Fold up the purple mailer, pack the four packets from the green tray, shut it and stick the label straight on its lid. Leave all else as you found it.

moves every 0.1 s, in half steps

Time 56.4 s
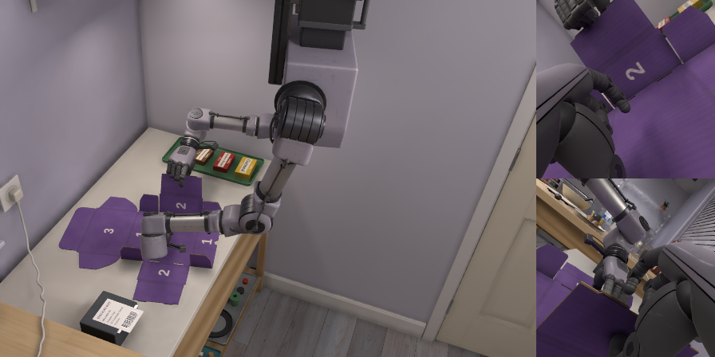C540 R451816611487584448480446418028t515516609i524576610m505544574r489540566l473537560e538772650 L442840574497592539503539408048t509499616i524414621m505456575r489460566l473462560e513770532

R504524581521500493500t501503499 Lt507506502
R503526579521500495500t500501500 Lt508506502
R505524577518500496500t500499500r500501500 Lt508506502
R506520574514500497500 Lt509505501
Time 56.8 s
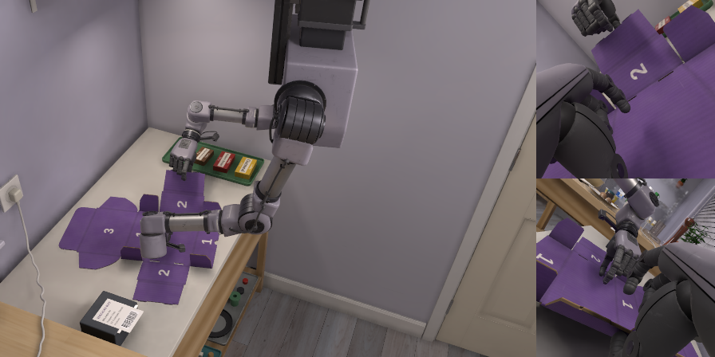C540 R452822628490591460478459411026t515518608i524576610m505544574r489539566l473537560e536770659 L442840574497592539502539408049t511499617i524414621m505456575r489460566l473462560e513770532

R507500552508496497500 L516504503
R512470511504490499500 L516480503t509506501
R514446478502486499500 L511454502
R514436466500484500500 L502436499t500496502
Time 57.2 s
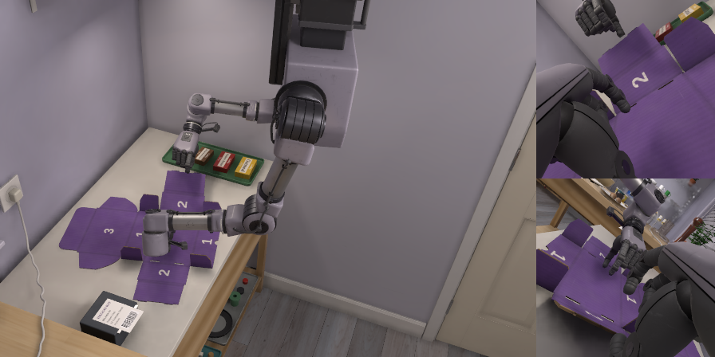C540 R453819633493593463482463409028t515517608i524576610m505544574r489540566l473537560e537769664 L444837574498592540503540408053t519504618i524414621m505456575r489460566l473462560e516771533

R511436469500484500500 L500434500t496491502
R513438468500484500500 L501434502t495490502
R511452475500486500500 L501450502
hold
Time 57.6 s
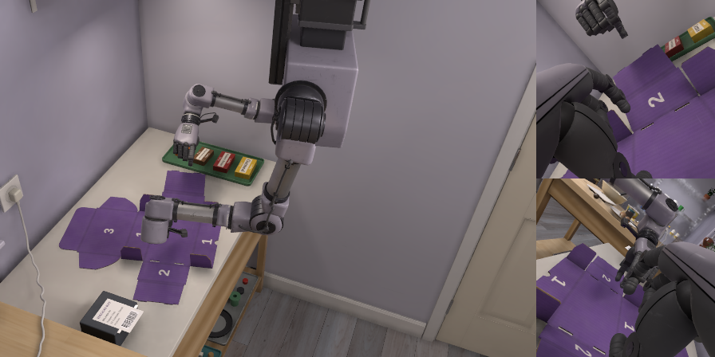C540 R456804626497593463493463407028t515517608i524576610m505544574r489540566l473537560e536769661 L444823574498591540503540409044t515494620i524414621m505456575r489460566l473462560e520772534

R501496497 L500496500t500499500
hold
hold
hold
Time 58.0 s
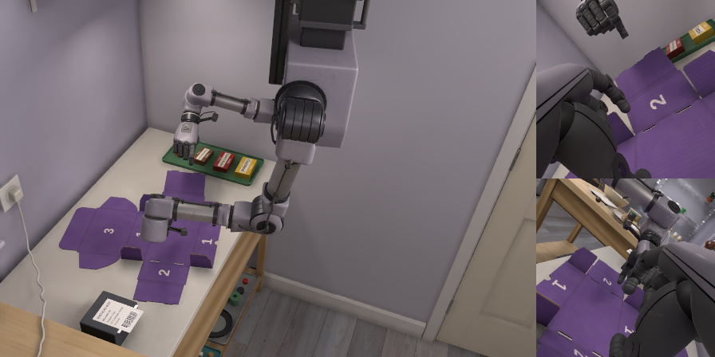C540 R456804626497593463494463407028t515517608i524576610m505544574r489540566l473537560e536769661 L444822574498591541503541409043t515493620i524414621m505456575r489460566l473462560e520772533

hold
Lt500502501i500497502m500500504r500500501
Lt500507503i501491504m500499520r500502513l500502505
Lt500514504i501485504m500478542r500493537l500499526
Lt500516502m500445544r497456553l496475546
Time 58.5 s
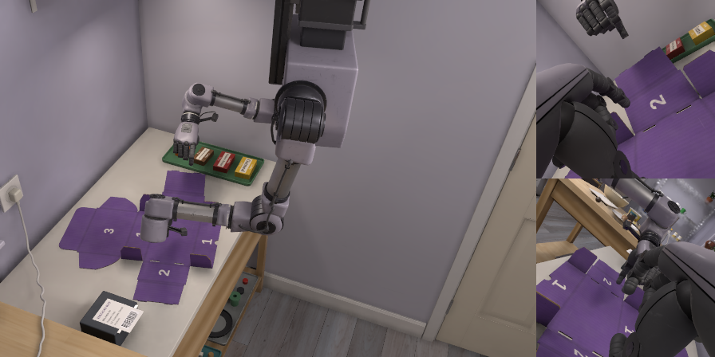C540 R456804626497593463494463407028t515517608i524576610m505544574r489540566l473537560e536769661 L444822574498591541503541409066t515504624i525400626m505447608r489459593l474465577e520772533

Li501491499m500447528r495439541l489443539
Lt500505499m500464508r496449517l488441517
Lm500482500
Lr499487498l497484494
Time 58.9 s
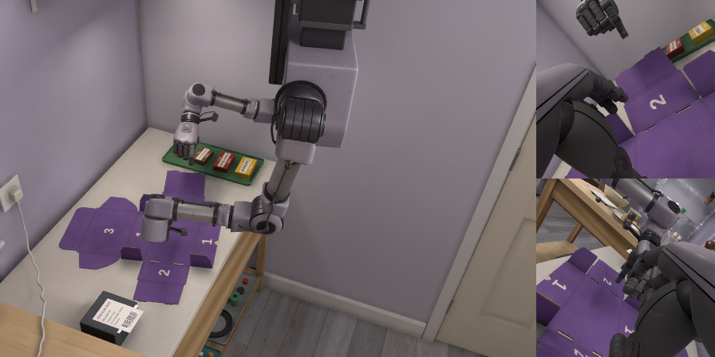C540 R456804626497593463494463407028t515517608i524576610m505544574r489540566l473537560e536769661 L444822574498591541503541409096t515512623i526394624m505397626r485401623l461403606e520772533

hold
Rt500498503i500504505m500500504r500500501 Ll499496498
Rt500491511i501513513m500503520r500498513l500498505
Rt500481515i502523514m500525542r500507537l500501526
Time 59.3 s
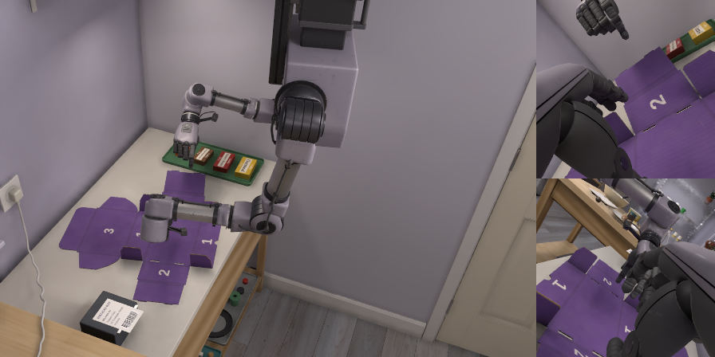C540 R456804626497593463494463407038t515512616i524586620m505544588r489538574l473536563e536769661 L444822574498591541503541409096t515512623i526394624m505394625r484394622l460398603e520772533

Rt500475511i502521509m500548544r497544553l496525546
Ri501515502m500557528r495561541l489555540
Rm500533510r496551517l488558517
Rt500496499m500518500
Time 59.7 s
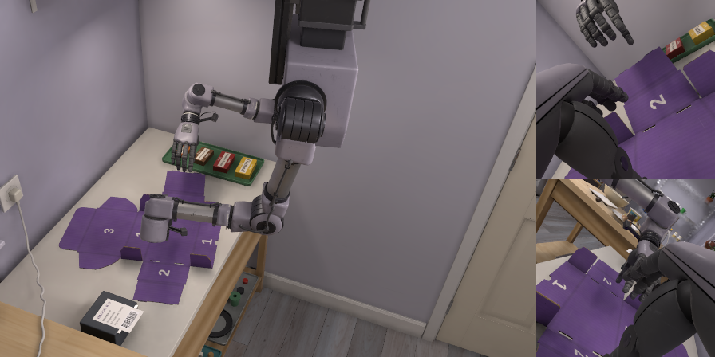C540 R456804626497593463494463407096t515490624i526605625m505599626r485593624l464584610e536769661 L444822574498591541503541409096t515512623i526394624m505394625r484394622l460398603e520772533

Rm500508500r499513498l496516494
Rl498508497
R495502497t500501501i500498501m500497500r500500499l503488504 L505500496499500503500t500498501i500502501m500502500r500502500l500501501
R470518485503498497500t500505502i499495501m500492500r501492500l503486505 L525500473494504513500t500495501i500505501m500505500r500505500l501504502
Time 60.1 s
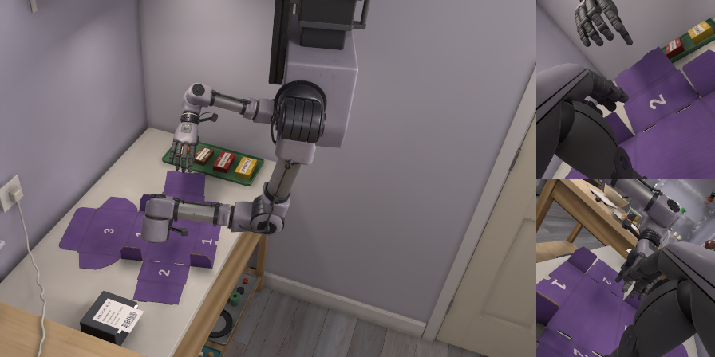C540 R456804626497593463494463407096t515488623i526603625m505603626r484603622l462593607e535769661 L444822574497592540502540408096t515511623i526396625m505395625r484395622l460399604e521772533

R444534470509498495500t500509502i499492501m500489500r501489500l501496502 L548500448489508523500t500492501i499508501m500508500r501508500l501506503
R428540457511496494500t500511501i499490500m500489500r501489500l500501500 L561500431486510528500t500490501i499509500m500510500r501510500l502507503
R428542457513496494500t500510500i499490500m500489500r501489500l500499501 L566500432484510529500t500489501i499510500m500511500r501510500l501506503
R428542461513496494500t500509500i499490500m500489500r501489500l502493501 L565500436485510530500i499510500m500511500r501511500l501505502
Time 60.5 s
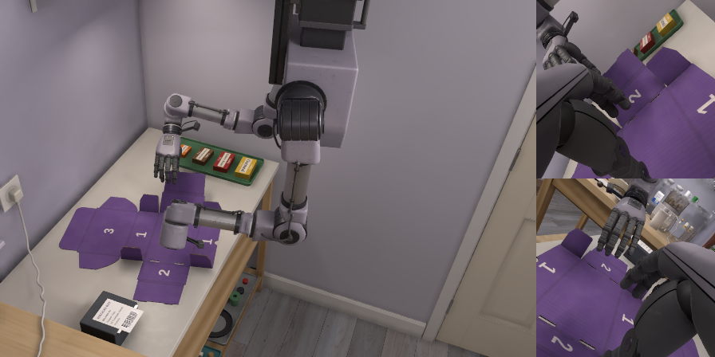C540 R442813618503595470495470405073t515501625i524591626m505589626r486588622l463589609e519770646 L456822560481593531489530405076t515499627i525408625m505407625r485407622l462406607e536773527

R428542461513496494500t500509500i499490500m500489500r501489500l502490501 L562500435485510530500t500496499i499510500m500511500r501511500l501506502
R428542461513496494500t500510500i499490500m500489500r501489500l502490500 L560502433486510528500t500498498i499510500m500511500r501511500l502508502
R433538463513496496500t500509500i499490500m500489500r501489500l502490500 L557502438487510525500t500495499i499511500m500511500r501510500l502510501
R459522478t500509500i499490500m500489500r501489500l502490500 L535500461491506518500t500492500i499511500m500511500r501510500l502510500
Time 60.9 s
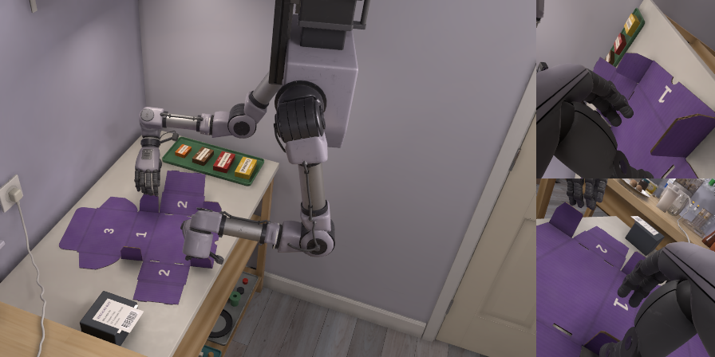C540 R427821610508597478497478403049t515512625i523578626m505575626r487574622l466576610e499763635 L468822547465590524478517404057t515494624i523421626m505421625r486421622l465418610e554770514

R487508492t500509500i499490500m500494500r500495500l501495500 L515500487t500490500i499511500m500511500r501511500l502510500
Rt500510500m500494500r500495500l501496500 Lt500489500i499505500m500505500r500505500l502510500
R501500502500500500500t500507500m500499500l501497500 Lt500489500i499505500m500505500r500505500l501505500
Rt500508498i499493498m500495499 Lt500489500i500504500m500504500r500504500l501504500
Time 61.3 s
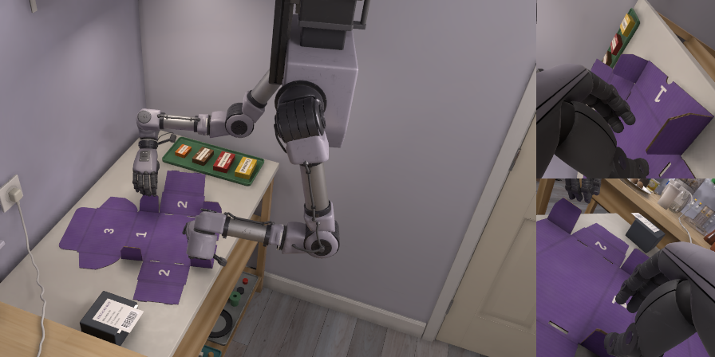C540 R427822610508597478497478402032t515523625i522570626m505569626r487568622l467570610e497762634 L468822546463590524477516404035t515481625i523430626m505430625r487430622l467428609e556769512

Rt500501500i500497500m500498500l500499500 Lt500498499i500504499m500502499l501504500
Rt500501500i500499500m500499500l500499500 Lt501486497i499510498m500506499
Rt501510498i500496499m500498499 Lt500498500i500501500m500501500l500502500
R498500501t500502500i500501500m500501500 Lm500499501l500501500
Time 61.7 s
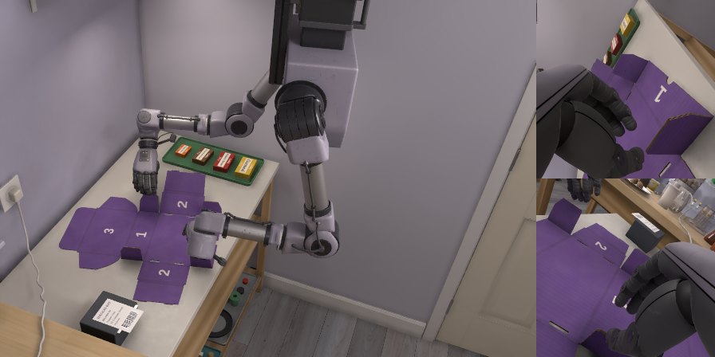C540 R427822610508597478497478402021t516529624i522565625m505566625r487568622l467569610e497762634 L468822546463590524477516404022t516472624i522436625m505434625r487432622l467431609e556769512

Rm500501500 Lt500492498i500502499m500502499
Lt499500500i500498500m500499500
Ri500501500
hold
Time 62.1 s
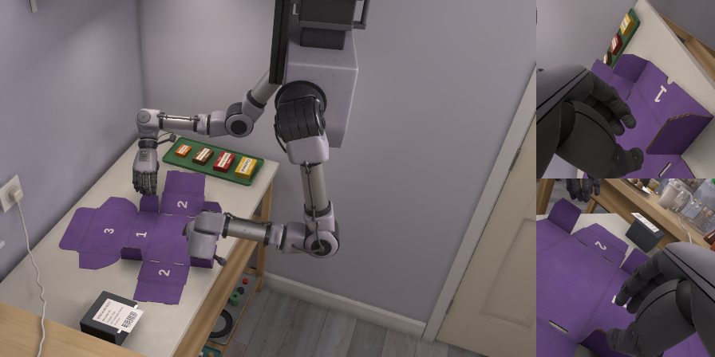C540 R427822610508597478497478402026t515527624i522567625m505568625r487568622l467568610e497762634 L468822546463590524477516404024t515472624i522434625m505433625r487432622l467432609e556769513

hold
R501522502 L502520499
R501542502 L503542501
R501550502 L501552502
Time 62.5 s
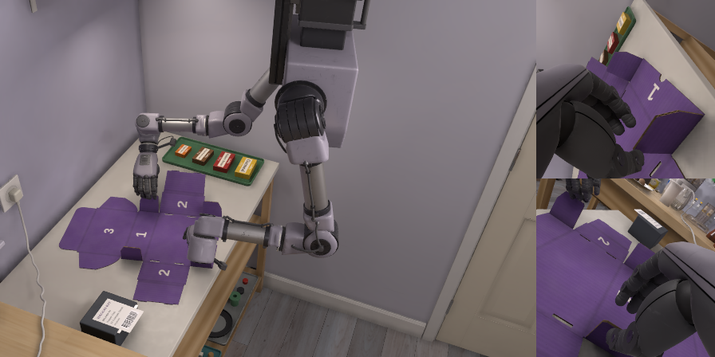C540 R427827611509597478497478402026t515527624i522567625m505568625r487568622l467568610e495761635 L469827546463590524477516404025t515473624i522433625m505433625r487432622l467432609e556770513

R498546501 L499546503
R498530501 L500528500
hold
L502502499
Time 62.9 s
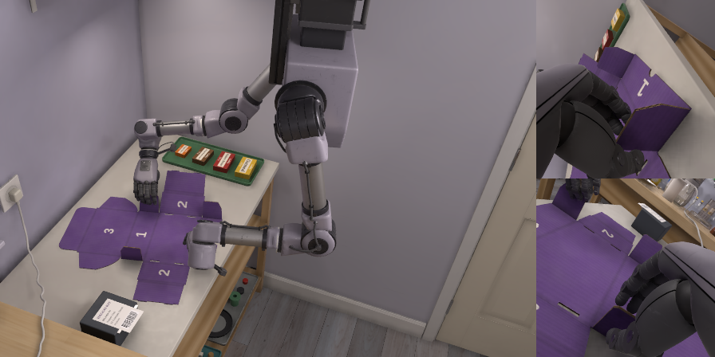C540 R427832611508597478497478402026t515527624i522567625m505568625r487568622l467568610e492759635 L469832546463590524477516404025t515473624i522433625m505433625r487432622l467432609e555770514

Rt500502500i500499500m500498500r500498500l500498500 Li500501500m500501500r500502500l500502500
Rt500505500i500495500m500495500r500495500l501495500 Lt500497500i500504500m500505500r500505500l501505500
Rr500495500l501494500 Lr500505500l501505500
Rt500505500i500495500m500495500r500495500l501494500 Lt500497500i500504500m500505500r500505500l501505500
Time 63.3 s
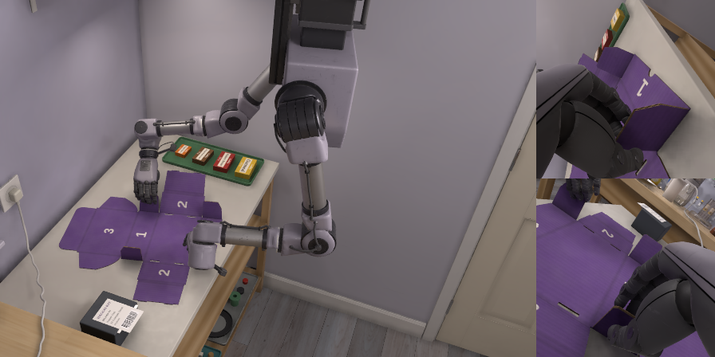C540 R427832611508597478497479402018t515530624i522564625m505564625r488564622l468564610e492759635 L469833546463590524477516404020t515471624i522436625m505436625r488436622l468436609e555770514

Rt500504500i500495500m500495500r500495500l501494500 Lt500497500i500504500m500505500r500505500l501505500
Rt500504500i500495500m500495500r500495500l501494500 Lt500497500i500504500m500505500r500505500l501505500
Rt500504500i500495500m500495500r500494500l501494500 Lt500497500i500504500m500505500r500505500l501505500
Rt500504500i500495500m500495500r501494500l501494500 Lt500497500i500504500m500505500r500506500l501506500
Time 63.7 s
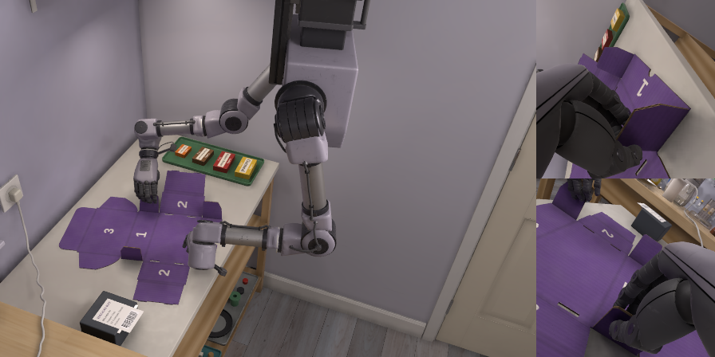C540 R427832611508597478497479402006t515536624i521557625m505557625r488556622l470556610e492759635 L469833546463590524477516404010t515467624i521441625m505443625r488443622l470442610e555770514

Rt500505500i500495500m500495500r501494500l501495500 Lt500497500i500504500m500505500r500506500l501506500
Rt500505500i499495500m500495500r500495500 Lt500497500i500504500m500505500r500505500
Rt500505500i500495500m500496500 Lt500496500i500505500m500504500
Rt501507497i500496498m500499499r500498499l501497500 Li500505500m500503500
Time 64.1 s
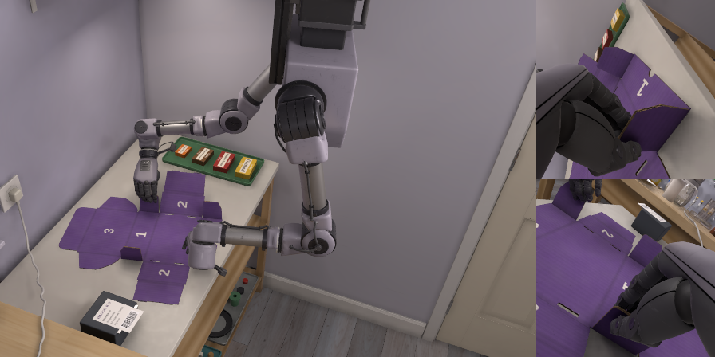C540 R427832611508597478497478402000t515538625i521553626m505553626r489552622l471552610e492759635 L469832546463590524477516404001t515464624i521446625m505448625r489449622l471447610e555770514

Rt502521491i499490495m500496497r500496498 Lt500496500
Rt504532483i499484491m500493495r500495498 Lt501494498i500503498m500502499r500503500l501503500
Rt504533482i499483491m500492495r500495498 Lt502481492i499509495m500505497r500504500l501504500
Ri499482492m500491496l500498499 Lt504470485i499515492m500508495
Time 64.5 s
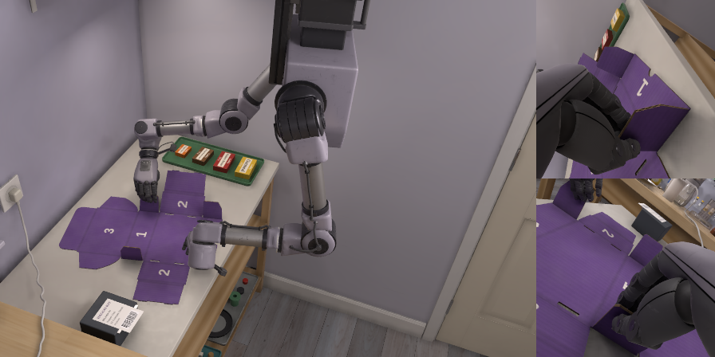C540 R427832611508597478497479402000t515541624i521553625m505553625r489552622l471550610e492759635 L469833546463590524477516404000t515461623i521447625m505449625r489452622l471450610e555770514

R499500498r500494497l500497499 Lt504469484i499517492m500509495
R500504494i498481491 L500504506t504471485i499518491m500510494
R501508489501500502500t505531484m500491495l500498499 L499506511499498498500
R508506491502500512500 L491504510499498485500m500511494
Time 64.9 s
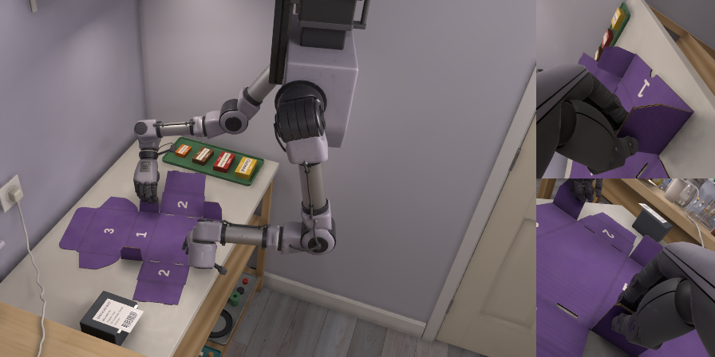C540 R427832610507597479498479402000t515541624i521553625m505552625r489551622l472549609e492759634 L469833548464590524478517404000t514459622i521447625m505448625r489453622l472452609e554770516

R518504496501500523500 L480502503499500471500t505473486
R527504497501500529500 L472500499497500465500
R530504496502500531500 L473502501496500463500
R532506495502500531500 L473504503496500463500
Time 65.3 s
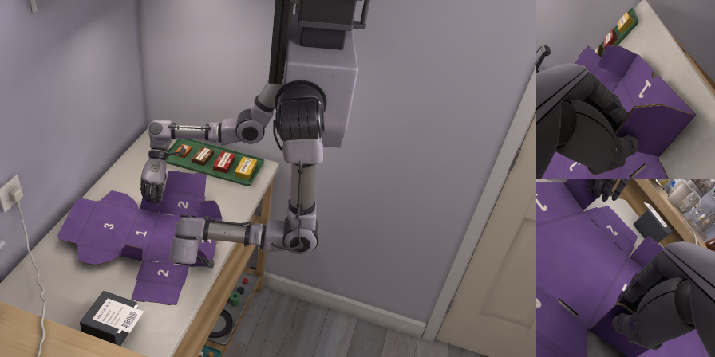C540 R430832609487597481503481402000t515541624i521553625m505552625r489551622l472549609e506766632 L465832548487597522482520404000t515459622i521447625m505447625r489453622l472452609e543772518

R535510497502500531500 L471506501496500463500
R535512497501500529500 L469508502496500463500t505474487m500514493
R537514496502502525500 L469512502497500467500
R539520495503502516500i498480490l499500500 L469514502496500474500t505476488i498519491m500516491
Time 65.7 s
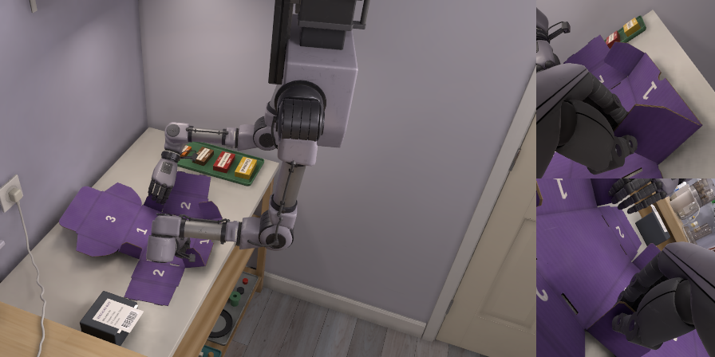C540 R434832609467593483505483402000t515541623i521554625m505552625r489550621l472548609e521771630 L459833549510597520487521403000t514457622i521447625m505446627r489453622l472452609e527773520

R542526494504500507500 L471520501494500483500
R543534496506500500500 L475526502494500487500
R543542496507502496500t505532483i498481491r500496498 L477530501495500491500
R542548494505502490500 L483534499496500493500t505479490m500519489
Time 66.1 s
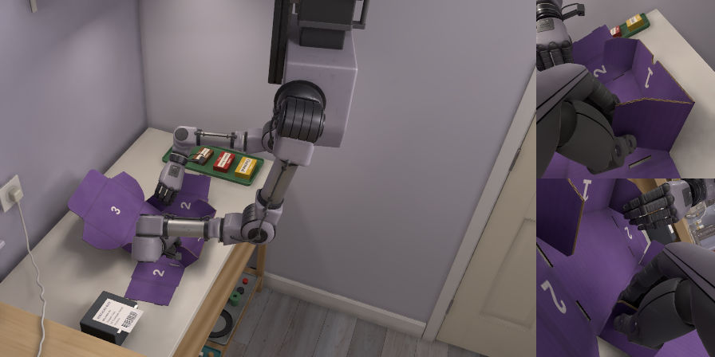C540 R439834608465593487504487401000t513542623i521554626m505553625r489551621l471550609e528772628 L453836549518597517488519403000t514456621i521446625m505444627r489453622l472452609e515771523

R537550496504500488500 L487536498495500497500
R529550499506500485500 L491536499
R519544500506502485500 L497534499496500499500
R511532501502502489500 L502526499i498520490m500520488r500502499
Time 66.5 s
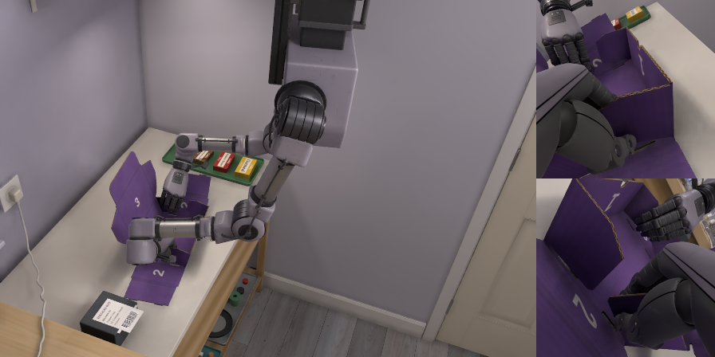C540 R443840607471595489503489401000t514543623i521555626m505553625r489551621l471550609e529772626 L450840549520597515488518402000t514456621i521446625m505444627r489452622l472452609e508769525

hold
hold
L509512497
L512512498t505479491i498521490m500521487r500497501
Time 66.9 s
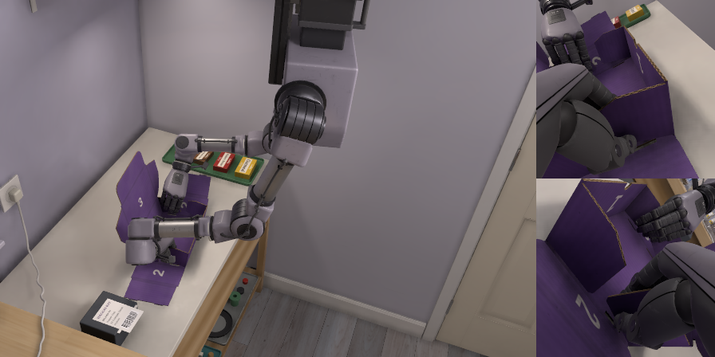C540 R444840607472595489503489401000t515543623i521556626m505554625r489551621l471550609e528772626 L449841550520597515488517402000t514456621i521446625m505444627r489455621l472452609e507769525

R502514506501498497500 L518512502498496501500
R501514510501496497500 L523512507498494501500
R500514513501496497500 L528514509498494501500
R500514513501496497500 L528514509500494500500
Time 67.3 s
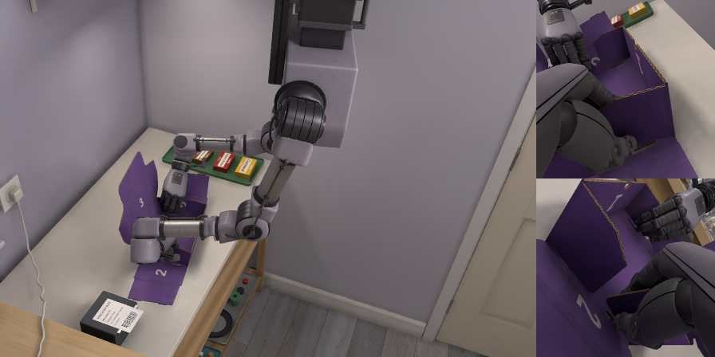C540 R443841608473595488506489401000t515544622i521556626m505554625r489552622l471551610e527772627 L452841551519597515492517402000t514457622i521447625m505444627r489455621l472452609e511770526

R500514513501494497500t505529484r500496498 L531514511500494500500t507479490i498520490m500522486
R499514515501494497500 L530514509500494500500
R499516517501496497500 L529512511498494501500
R501516516501496497500 L531514511
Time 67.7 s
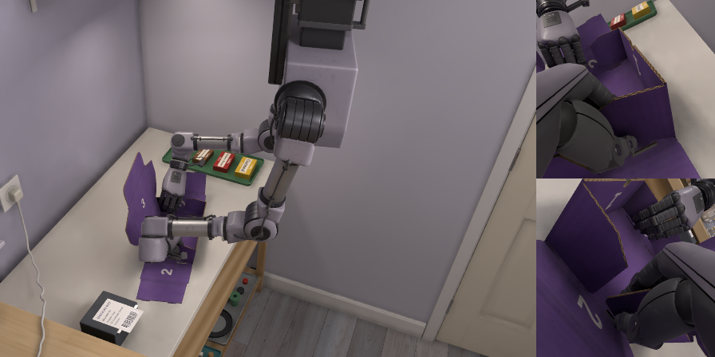C540 R442841609473595487511489401000t514544622i521556626m505555625r489554622l471553610e525772628 L455841554518597516496517402000t514457622i521447625m505444627r489455620l472452609e517771527

R501516515501496497500 L531514511499494498500
R501514515501496496500 L528514509500494500500
L525514504m500523485r500496502
R504514511
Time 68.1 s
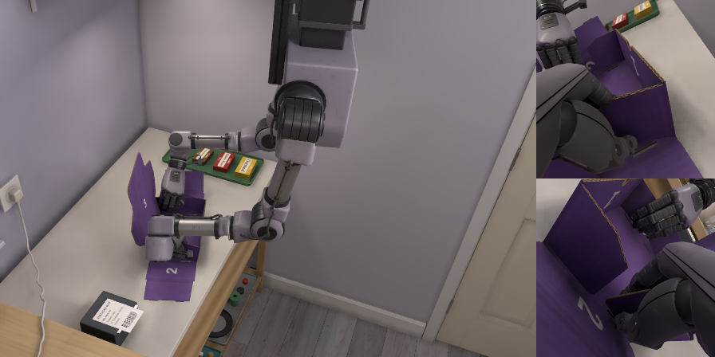C540 R442841610474595485515489402000t514544622i521555626m505555625r489554622l471554610e523771630 L458841555517597517499517402000t514457622i521447625m505444627r489455620l472452609e521772528

hold
hold
L515512499499500498500t503489496i499510496m500513493r500498501
L515512501502500499500t500499500i500501500m500501500r500499500
L515510501504500499500t500501500i500499500m500499500l500499500
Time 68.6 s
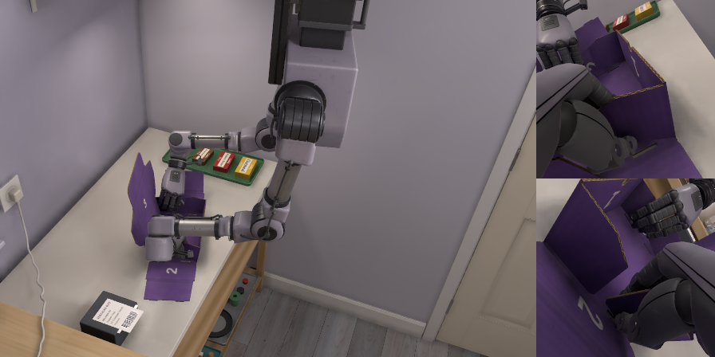C540 R442841610474595485515489402000t514544622i521555626m505555625r489554622l471554610e523771630 L458841555517597518499519402000t514458622i521446626m505443628r489455620l472452609e521772528

L513508502504500499500r500499500
L509504503504500499500t500501500i500500499m500500499r500498501l500498500
L507500502506500500500t500501500m500500499r500497501l500498500
L503486497508502499500t500506500i500496499m500496499r499491502l499495500
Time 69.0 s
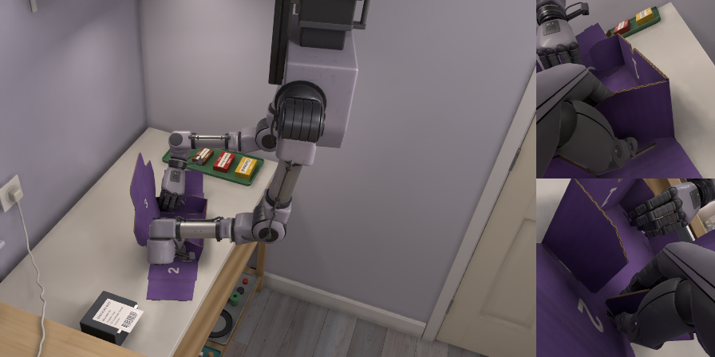C540 R442841610474595486515489402000t514544622i521555626m505555625r489554622l471554610e523771630 L459841556517596522499522403002t514459622i521443625m505441627r489456619l471450609e522772526

L497472492513502500500t501513502i501491500m500491498r499484502l497486501
R503514509 L495460491515500499500i501489499m500491497r498477503l498490500
L494454489516500499500i501493500m500495499r499488500l498489500
L494446487519500500500t500502501i500498500m500501500r499493500
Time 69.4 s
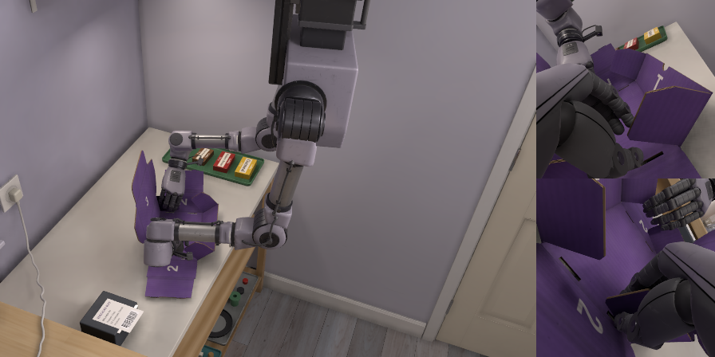C540 R442841611474595486514489402000t514544622i521556626m505555625r489554622l471553610e523771630 L458832554518593532498532405024t515471624i522433625m505432625r488436621l468436610e522772521

L497440484520500502500i500501501
L507446483520496508500
L520454483522492514500i500501500
L532472487520488521500
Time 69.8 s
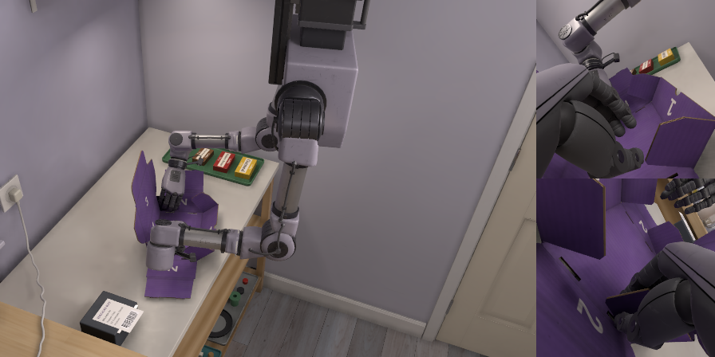C540 R442841611474595486514489402000t514544622i521556626m505555625r489554622l471552610e523771630 L460821551510589545499545411021t515471624i522434625m505435625r488434621l468434610e528772511

L537486490517486524500t500501500
L527498497510490516500
L510500499504494507500
hold
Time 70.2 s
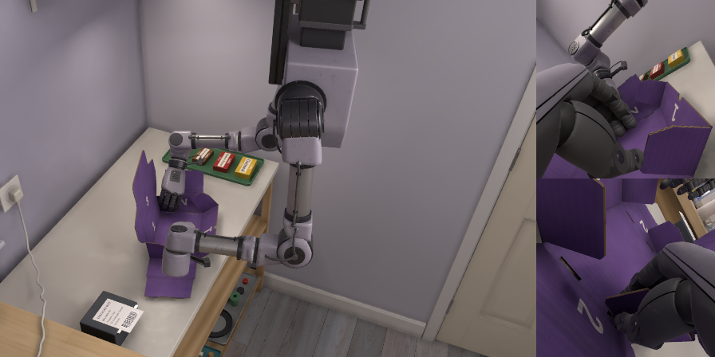C540 R442841611474595486514489402000t514544622i521556626m505555625r489553622l471552610e522771630 L463820550498587550500550413022t515472624i522434625m505435625r488434621l468434610e539771504

L500502500
hold
hold
Lt505498500i500496501m500499500
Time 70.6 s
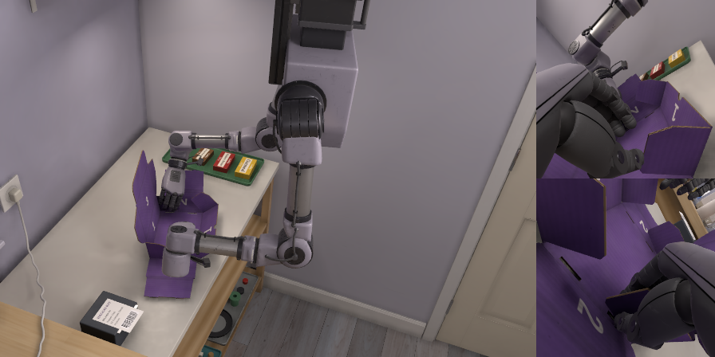C540 R442841611474595486514489402000t514544622i521556626m505555625r489553622l471552610e522771630 L463820550498587550500550413022t515472624i522434625m505435625r488434621l468434610e539771504

Lt527487497i502476501m500488503r500495502l500499500
Rr500496498l500496499 Lt546467485i505448492m500455503r498473503l498492500
Lt545451469i506439480m500436493r495444493l494472496
Lt521443458i506449472m500432476r494434478l490455484
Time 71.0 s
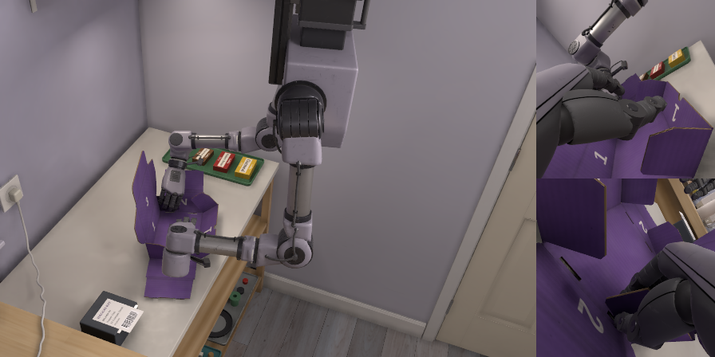C540 R442841611474595486514489402000t514544622i521556626m505555625r489554622l471553610e522771630 L463820550498587550500550413040t567434604i528376614m505380626r484392622l464415609e539771504

Lt496455464m500459478l491458478
Lm500481486l495476484
Lt491490493i500496496m500491491r499492492l498490492
Lt497496498i500498498m500495494r499495494l499495495
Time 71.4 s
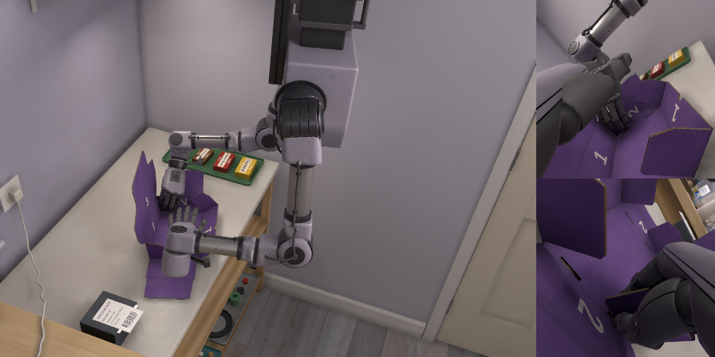C540 R442841611474595486514489402000t514544622i521556626m505555625r489554622l471553610e522771630 L463820550498587550500550413030t559399576i530358598m505350606r480359602l457382589e539771504

L504518505499500503500t496497499l499496496
L508550512500500506500
L512574517501500510500
R504512505501502497500 L512580517500500513500t501500500
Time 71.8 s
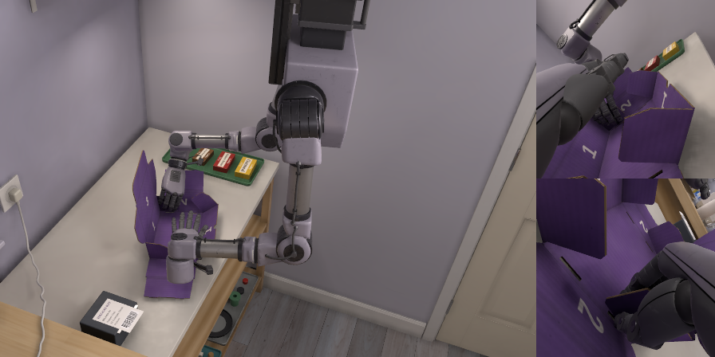C540 R442841611474595486514489402000t514544622i521556626m505555625r489554621l471553610e522771630 L465830552494586550497550414029t556396575i530357597m505347602r480355597l456378585e538771508

L511570513499500511500l500500499
L507552508t499500500
Ri498478490r500497499l500496499 L497532503l500500499
Rl499496499 L486520503
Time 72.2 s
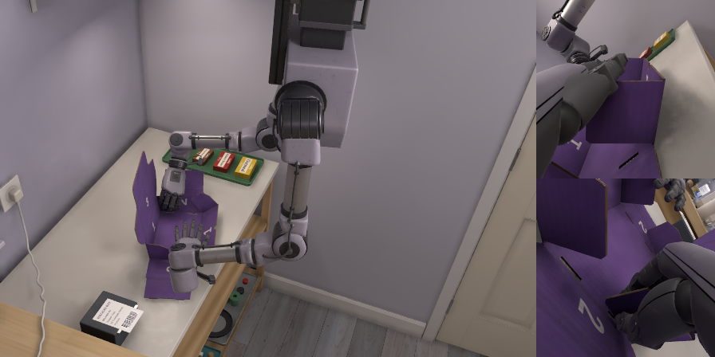C540 R442841611473595486514489401000t514544622i521556626m505555625r489554622l471553610e523771630 L465840554491586550495550414029t555396575i530357597m505347602r480355597l456378585e536772511

Rl499496499 L479514505l500500501
Rl500495499 L472510505
Rl499496499 L472512503t499499500
Rl499495499 L472516503
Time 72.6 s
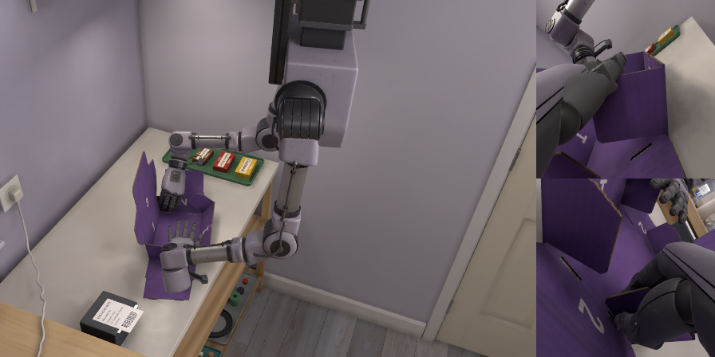C540 R442841611473595486513489401000t514544622i521556626m505555625r489554622l471552610e523771630 L459841555491586551496550414028t554395574i530357597m505347602r480355597l456378586e529772513

Rl499495499 L472520505t501500500l500499499
Rl499495499 L474522504
Rl499496499 L476524504t502501501l500499498
Rl499496499 L479524505498500501500
